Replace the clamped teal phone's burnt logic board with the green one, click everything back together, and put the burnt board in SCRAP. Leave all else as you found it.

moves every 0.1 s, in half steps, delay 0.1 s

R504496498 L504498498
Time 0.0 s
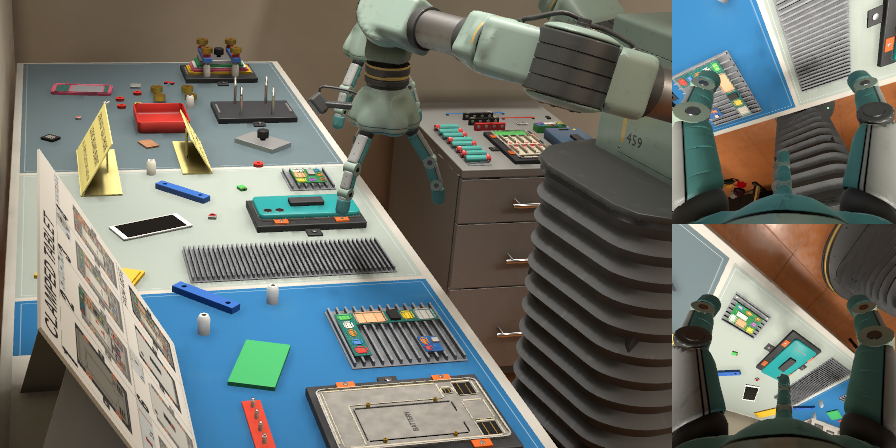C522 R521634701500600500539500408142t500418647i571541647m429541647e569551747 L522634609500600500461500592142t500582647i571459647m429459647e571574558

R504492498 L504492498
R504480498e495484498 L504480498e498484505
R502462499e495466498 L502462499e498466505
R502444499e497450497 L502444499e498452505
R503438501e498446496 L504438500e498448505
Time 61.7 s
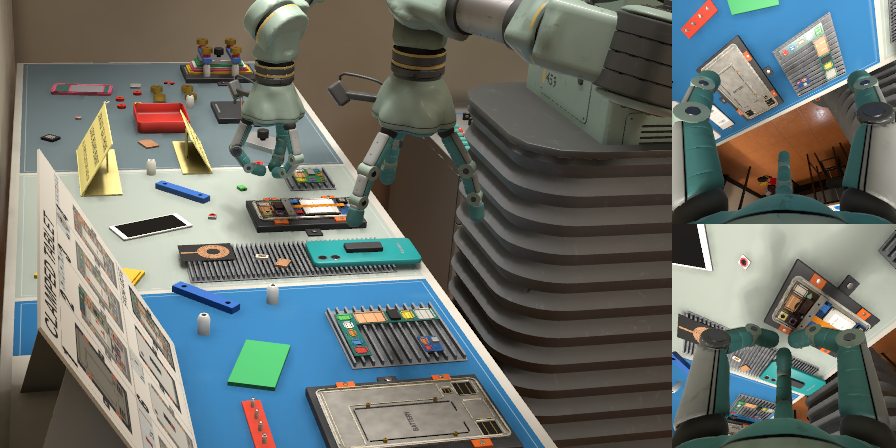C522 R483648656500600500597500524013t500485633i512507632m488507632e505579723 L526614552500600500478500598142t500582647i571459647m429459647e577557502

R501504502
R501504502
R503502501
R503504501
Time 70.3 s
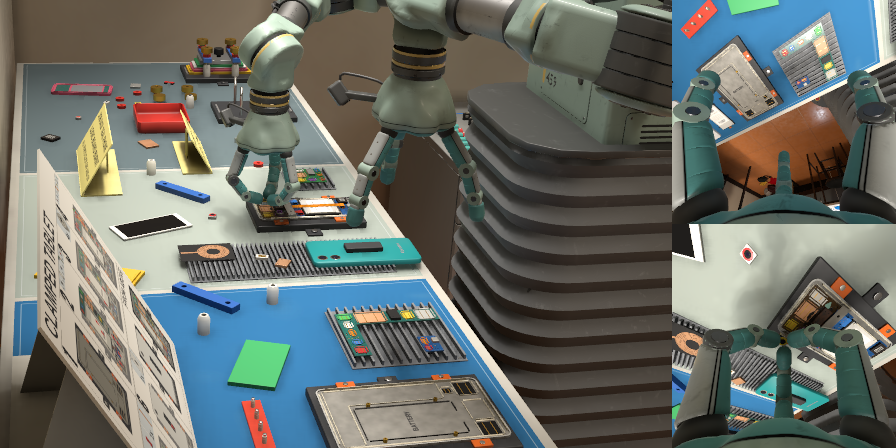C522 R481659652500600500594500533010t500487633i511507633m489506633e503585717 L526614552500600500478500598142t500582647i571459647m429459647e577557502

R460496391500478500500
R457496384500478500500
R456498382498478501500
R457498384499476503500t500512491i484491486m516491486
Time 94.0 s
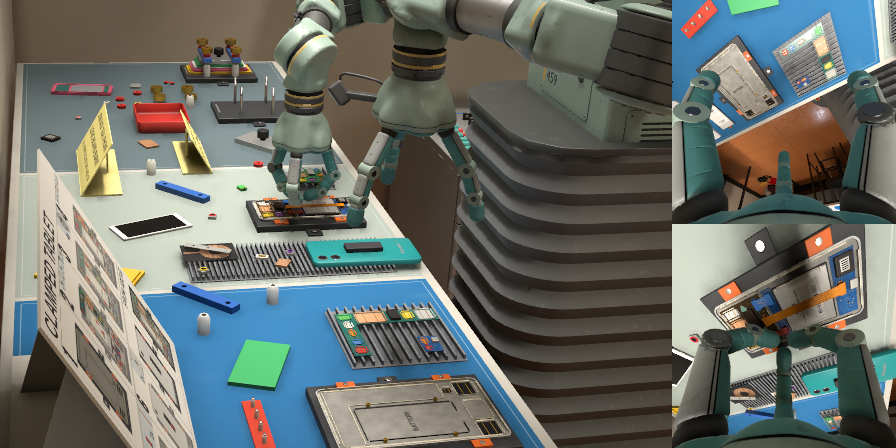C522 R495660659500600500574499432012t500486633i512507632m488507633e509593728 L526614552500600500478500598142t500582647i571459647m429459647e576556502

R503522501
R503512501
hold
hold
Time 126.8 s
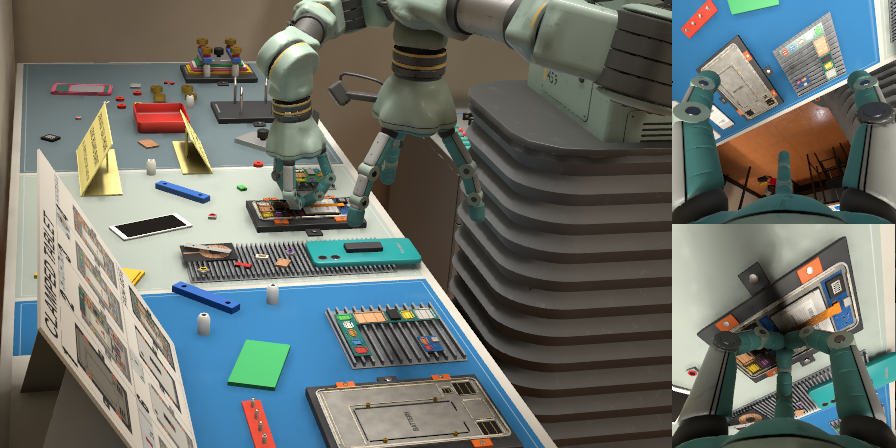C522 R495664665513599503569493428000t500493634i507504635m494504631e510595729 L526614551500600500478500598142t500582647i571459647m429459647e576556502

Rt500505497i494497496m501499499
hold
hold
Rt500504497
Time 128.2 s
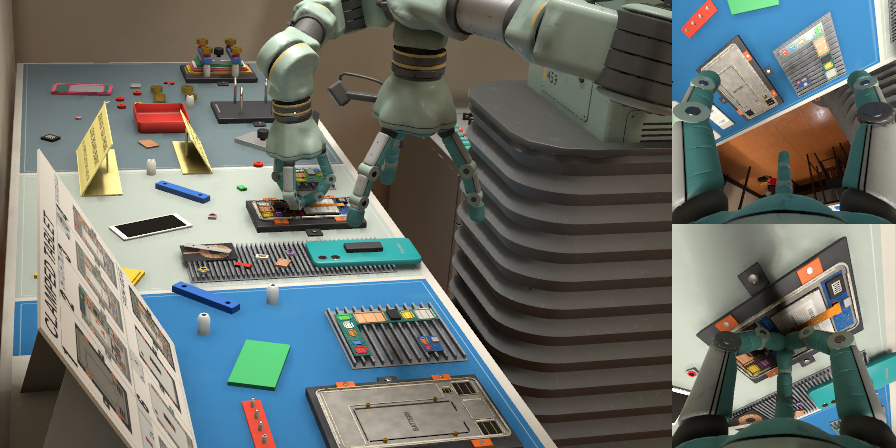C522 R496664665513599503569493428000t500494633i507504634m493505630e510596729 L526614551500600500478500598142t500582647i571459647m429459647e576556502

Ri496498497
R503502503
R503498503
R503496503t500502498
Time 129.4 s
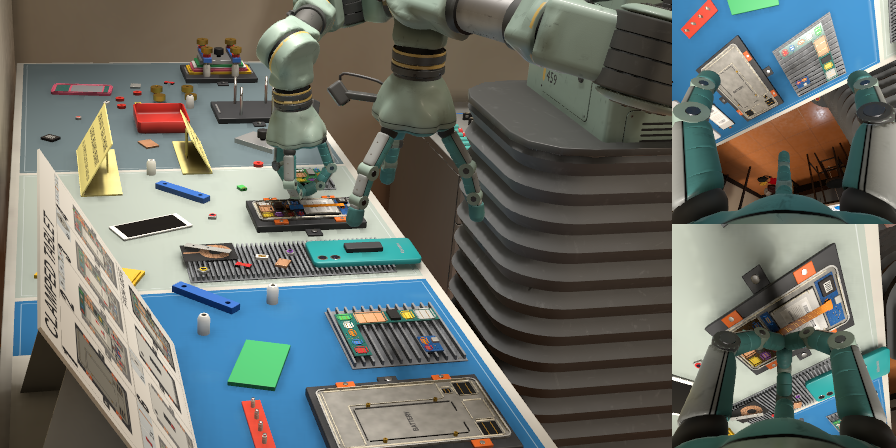C522 R496659665514599503569493428000t500493633i507504634m493504631e510593730 L526614552500600500478500598142t500582647i571459647m429459647e576556502

hold
hold
hold
R502490499
R502480499501500502500
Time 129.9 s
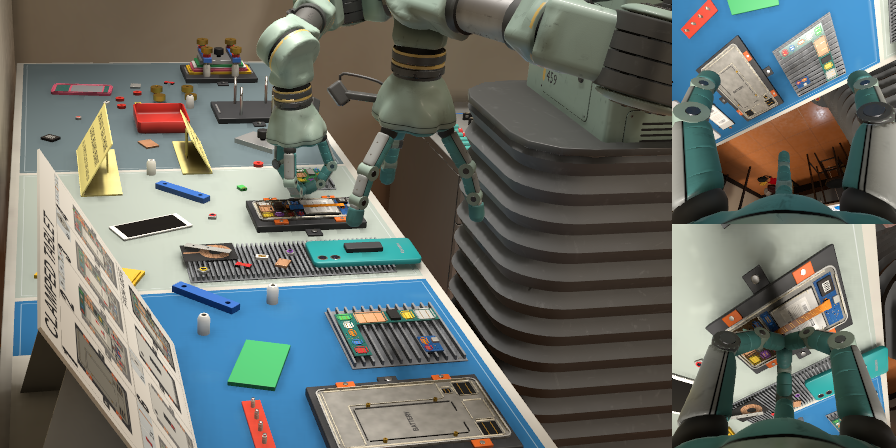C522 R496659665514599503569493428000t500493633i507504634m493504631e510592730 L526614552500600500478500598142t500582647i571459647m429459647e576556502

R501470493499500507500t500499499i499500498m500499500
R501468487497500514500t500493499i504503499m496502501
R500474485494500517500t500490499i508505499m493503501
R500484485495500519500t500492500m494504501
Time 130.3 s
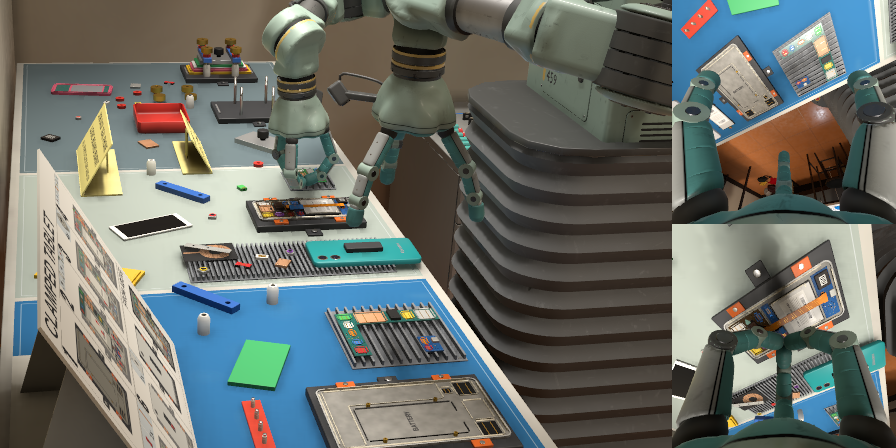C522 R495654663508600502569496428005t500489632i508505633m491505632e509590730 L526614552500600500478500598142t500582647i571459647m429459647e576556502

R501496491497500514500
R502504495
R502506499499500503500
hold
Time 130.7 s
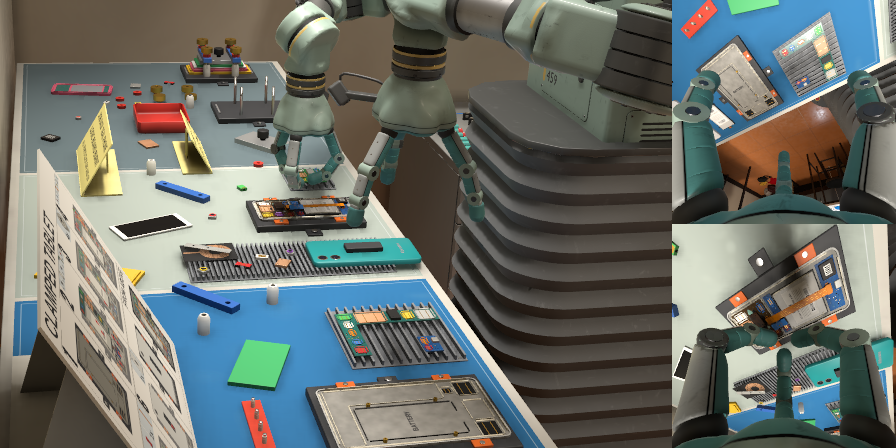C522 R495654662501600501569500428017t500483633i514509633m487508633e509590730 L526614552500600500478500598142t500582647i571459647m429459647e576556502

Rt500501500i499499500
hold
hold
R503514501506498504500
R501530502511498506500
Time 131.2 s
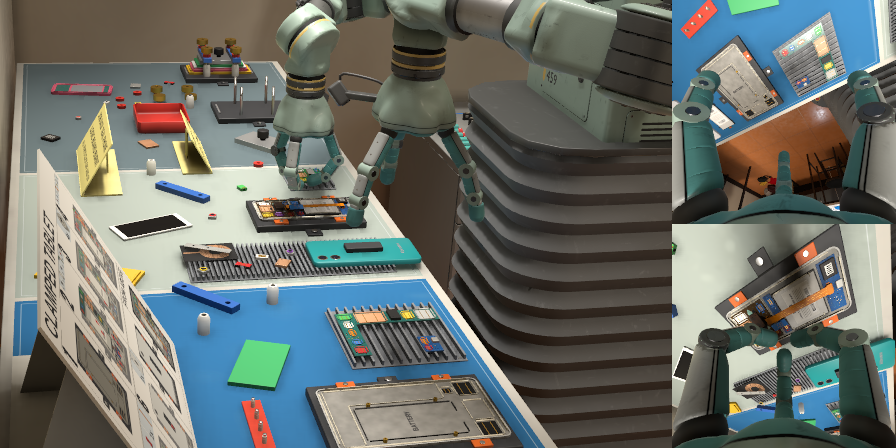C522 R495654662500600500569500428016t500484633i514508633m486508633e509591730 L526614552500600500478500598142t500582647i571459647m429459647e576556502

R503542501514496507500
R500542500511498506500
R503534501
R503524501
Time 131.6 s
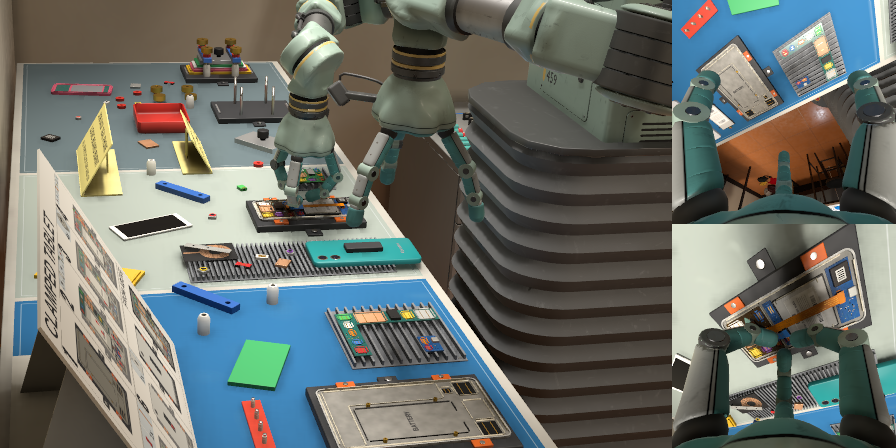C522 R495662662496600508570508429016t500484633i513508633m486508633e508593727 L526614551500600500478500598142t500582647i571459647m429459647e576556502

R503512501
hold
hold
Rt500503501i497498500m504498500
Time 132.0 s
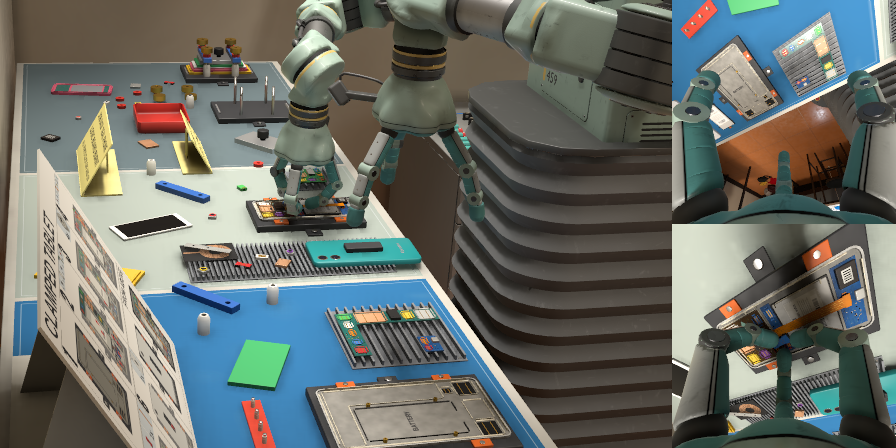C522 R495664662496600508570509429016t500484632i513508633m486508633e508595726 L526614552500600500478500598142t500582647i571459647m429459647e576556502

Rt500504501i496497500m504497500
Rt500499501i496497500m504497500
Rt500497500i496497500m504497500
Ri496497500m505497500
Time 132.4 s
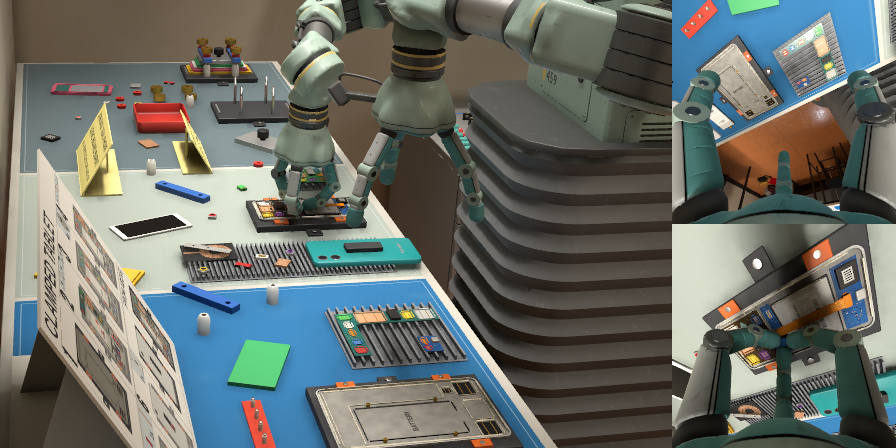C522 R495664662496600508570509429009t500486633i510506633m490505633e508595726 L526614552500600500478500598142t500582647i571459647m429459647e576556502

Ri496498500
Rt500502499i498499498m502499498
Rt500504498i496498496m505498496
Rt500506497i493497494m507497493
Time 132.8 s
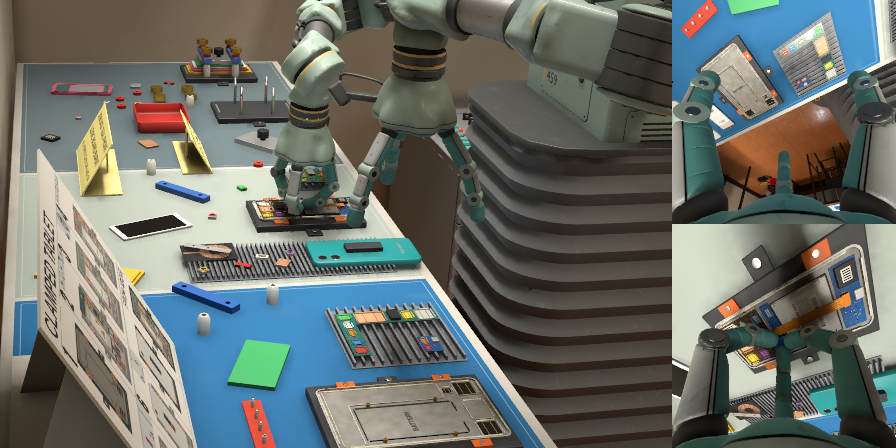C522 R495664662496600508570509429007t500485632i508504633m491504634e508595726 L526614551500600500478500598142t500582647i571459647m429459647e576556502

Ri493496494m508496493
Rm508496494
hold
R501496502
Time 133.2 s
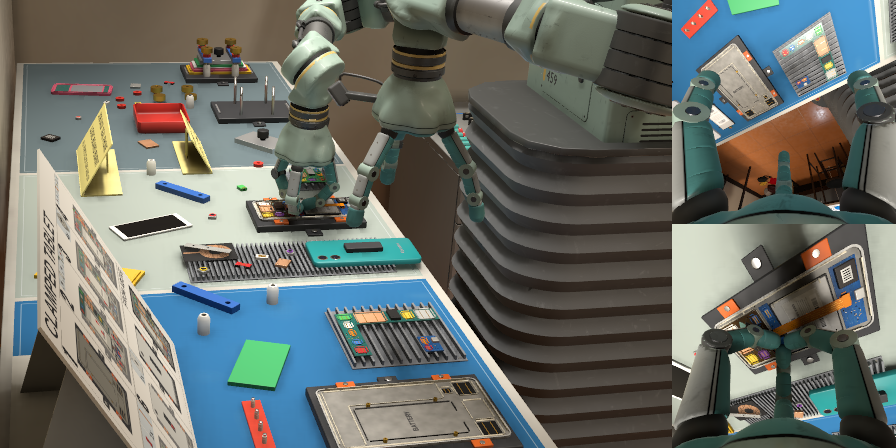C522 R495664662496600508570509429006t500487631i508504633m491504633e508595726 L526614551500600500478500598142t500582647i571459647m429459647e576556502

R501490502
R502480504495500498500
R502468504490500496500i494497495m507497495
R501462502484500493500t500502499i495498496m506498496
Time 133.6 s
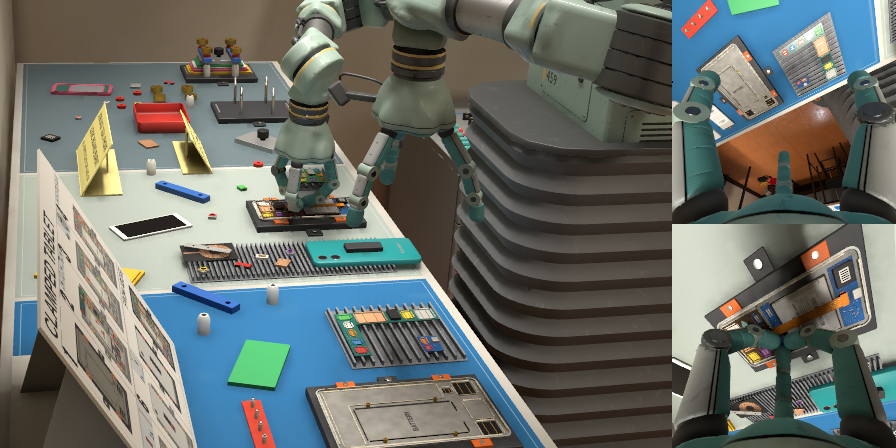C522 R495662662497600507570507429006t500487632i508504633m491504633e508594726 L526614552500600500478500598142t500582647i571459647m429459647e576556502

R501470502487500494500
hold
hold
hold
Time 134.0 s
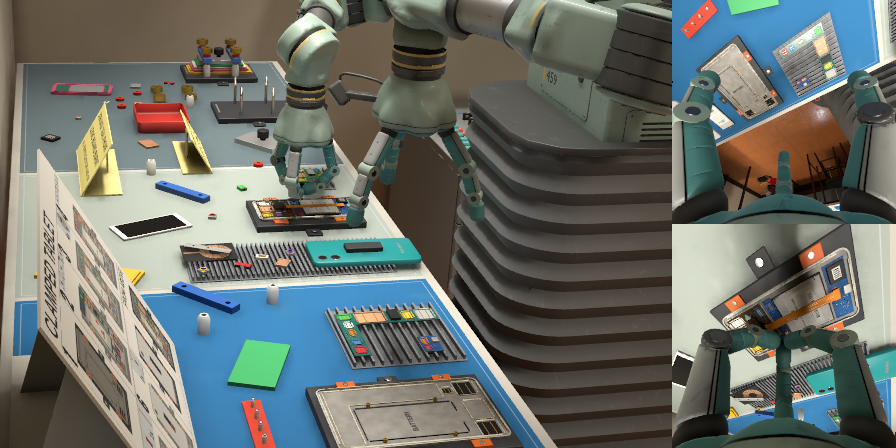C522 R495658662500600500570500429006t500487632i508504633m491504633e510593730 L526614552500600500478500598142t500582647i571459647m429459647e576556502

R499498498
R497500493
R491500478
R483498459
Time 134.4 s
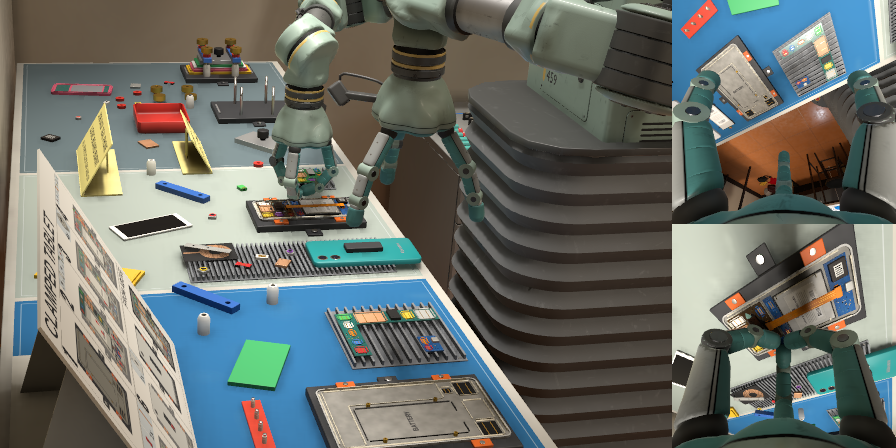C522 R494658661500600500570500429006t500487632i508504633m491504633e510593730 L526614552500600500478500598142t500582647i571459647m429459647e576556502

R472498436
R464496415500502500500
R456498401
R453496396
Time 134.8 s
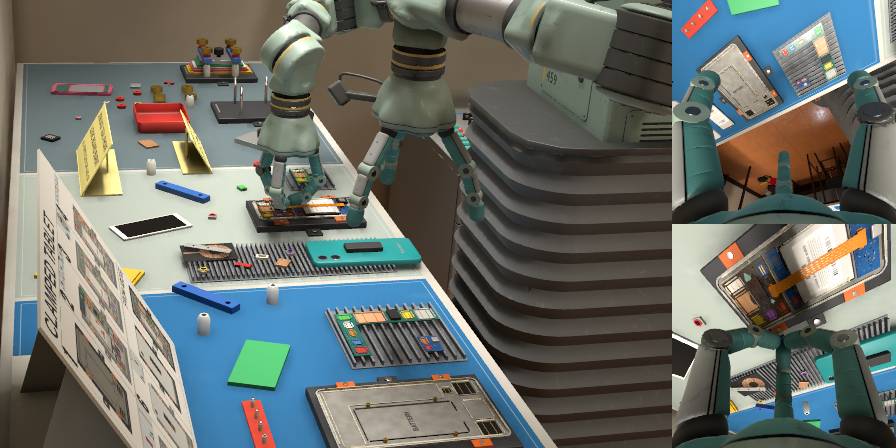C522 R489659649500600500570500429006t500487632i508504633m491504633e505594720 L526614552500600500478500598142t500582647i571459647m429459647e576556502

R456498403
R464498415t500503498i494498496m506497496
R475506439t500502498m505498496
R483514459
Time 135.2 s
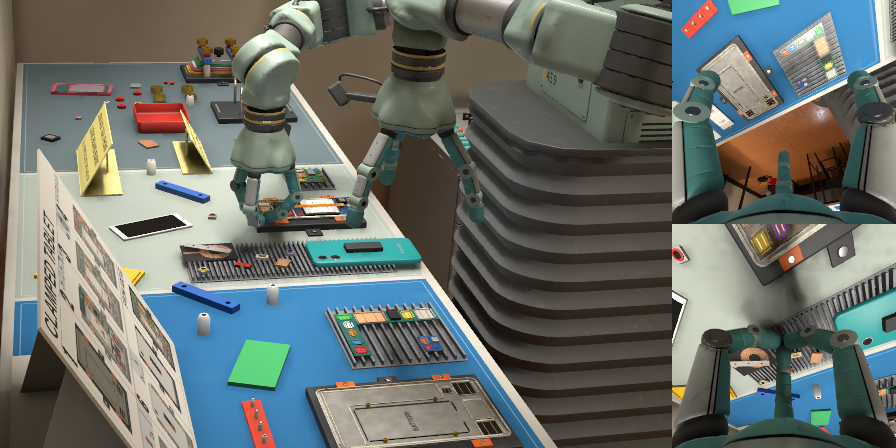C522 R480659632500600500570500428006t500487632i508504633m491504633e501594701 L526614551500600500478500598142t500582647i571459647m429459647e576556502

R492526480500502500500
R497532493i495498497
R500532500
R502524504t500502499i496499497m504498497
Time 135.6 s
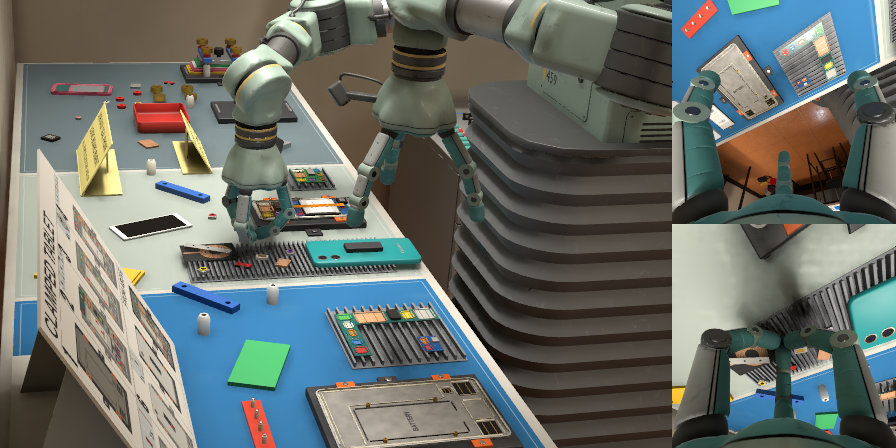C522 R479664627501600501569500428006t500487631i508504632m491504633e500596694 L526614551500600500478500598142t500582647i571459647m429459647e576556502

R502514504t500501500i499500499m501499499
Rt500499500i501500500m499500500
Rt500498500i502501500m498501500
Rt500496500i503502500m497502500
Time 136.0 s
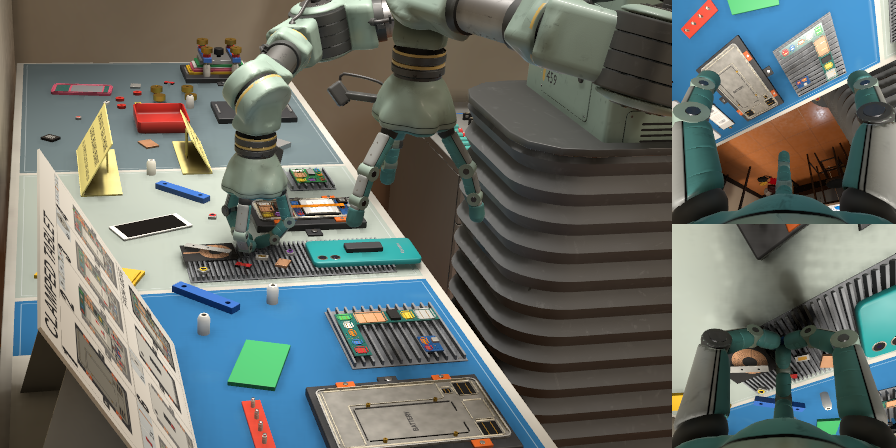C522 R479667628500600500569500428006t500486631i509504632m491504633e501599694 L526614551500600500478500598142t500582647i571459647m429459647e576556502

Rt500494500i508505500m492505500
Rt500497501m494504500
Rm495503500
Rt500500501m498502500
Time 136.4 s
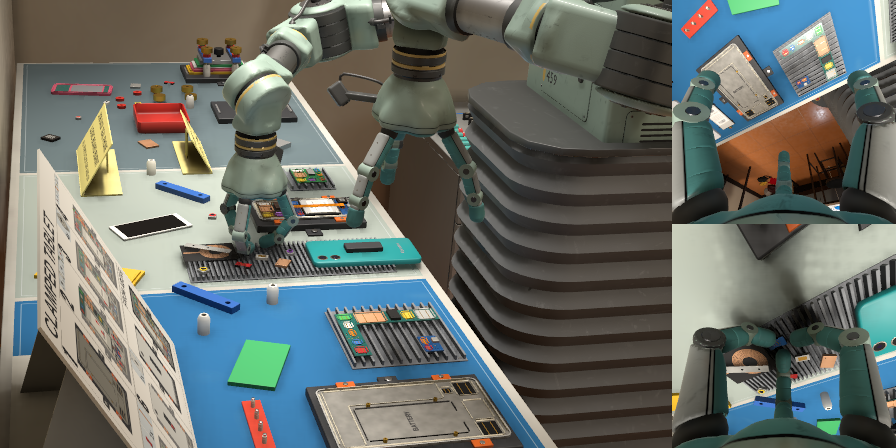C522 R479666628500600500569500428020t500481632i516508632m485508633e501599694 L526614551500600500478500598142t500582647i571459647m429459647e576556502

hold
Ri500501500
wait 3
R503486501
R503474503
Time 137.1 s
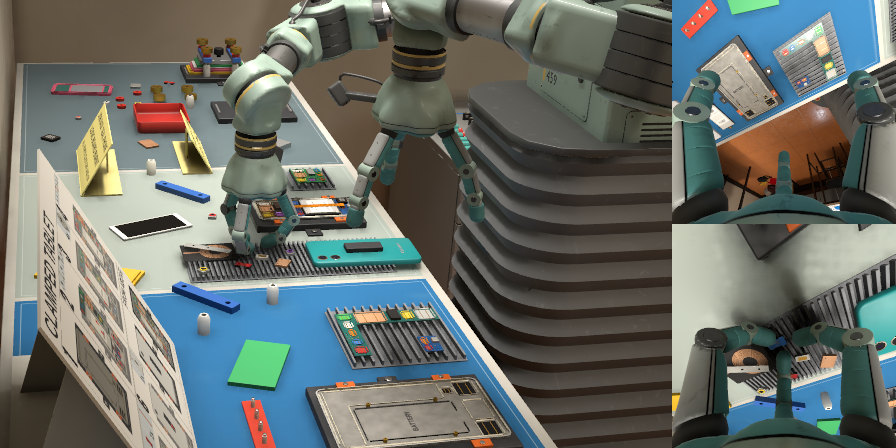C522 R478666628500600500569500428022t500481633i517510632m483510633e501599694 L526614551500600500478500598142t500582647i571459647m429459647e576556502

R503462507499500498500t500502499i497498499m503498499
R508458519500500496500t500502500i498499500m502499500
R517466536501500493500t500502499i497498499m503498499
R528476558t500499500i500500501m500500501
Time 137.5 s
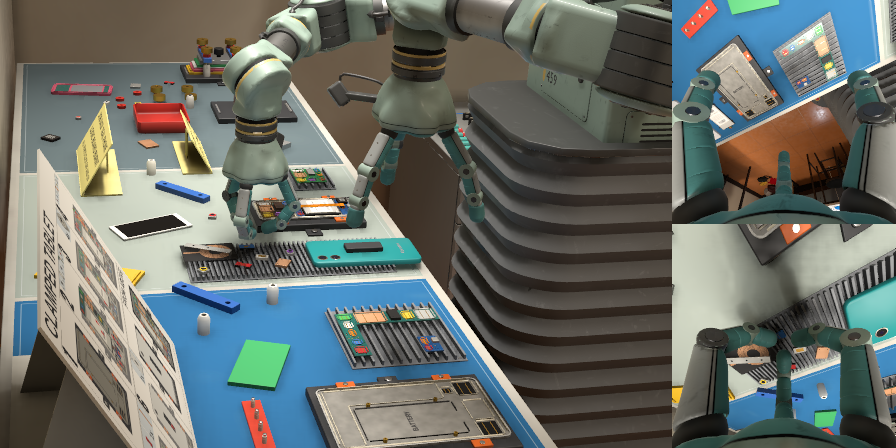C522 R479660629502600501569499428018t500483632i515509632m485508632e500595695 L526614551500600500478500598142t500582647i571459647m429459647e576556502

R538490584501500493500t500500501
R546494602501500493500t500500501
R550498612501500493500
R551498611501500493500
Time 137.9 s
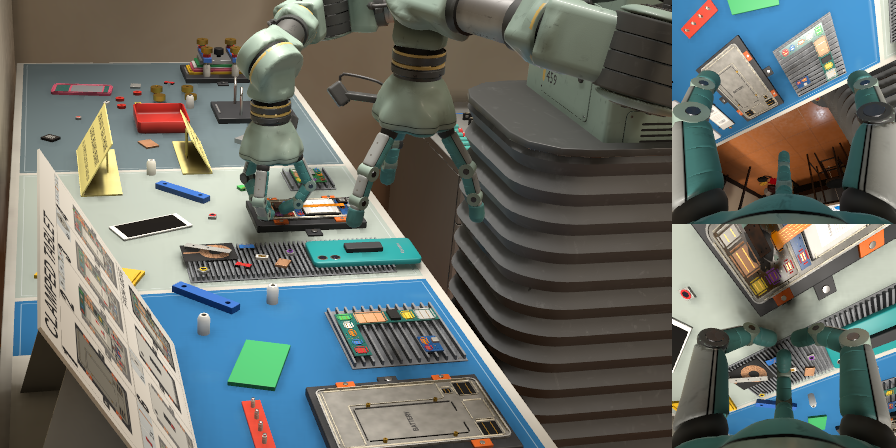C522 R486658644506600501569497428018t500483633i515509633m485508633e502594708 L526614551500600500478500598142t500582647i571459647m429459647e576556502

R547498600503500492500
R538498584503500492500
R527504560503500492500
R518510538501500493500
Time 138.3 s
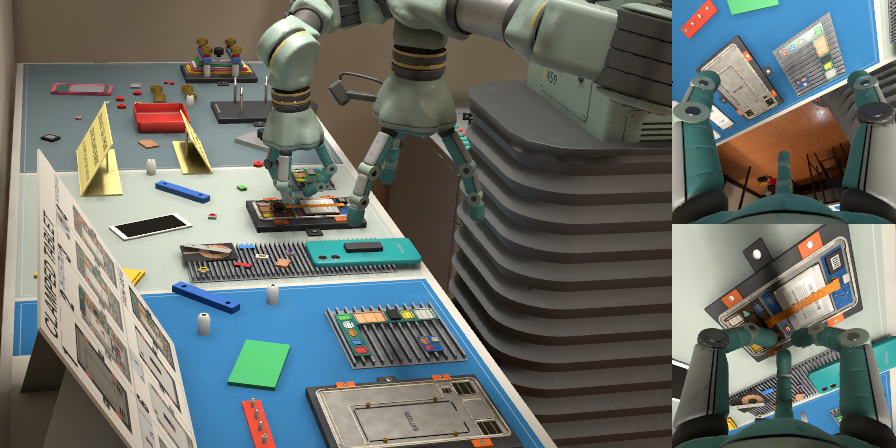C522 R494658661510599503569495428018t500483633i515509633m485508633e508593726 L526614552500600500478500598142t500582647i571459647m429459647e576556502

R509518518501500493500
R505524507
R503526501
R503522501
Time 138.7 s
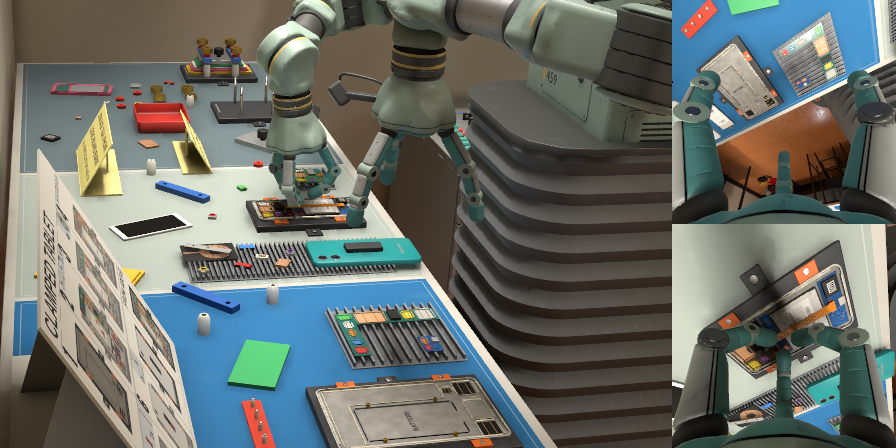C522 R496662665514599503569493428018t500483633i515509633m485508633e510594729 L526614552500600500478500598142t500582647i571459647m429459647e576556502

R502512499
R503504501
hold
Rt500505500i496498500m504498500
Ri495497500m505497500
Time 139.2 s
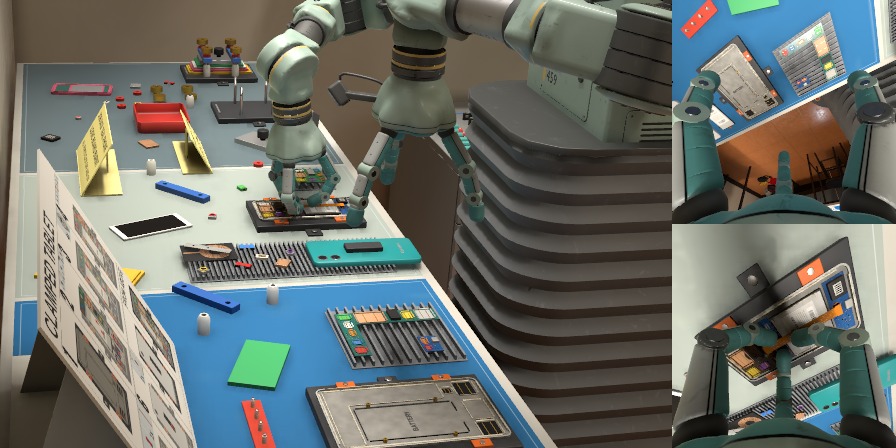C522 R496665665514599503569493428018t500483633i515509633m485508633e510596729 L526614552500600500478500598142t500582647i571459647m429459647e576556502

Rt500505500
Rt500500499i495497500m505497500
Ri495497500m505497500
Rm503499500
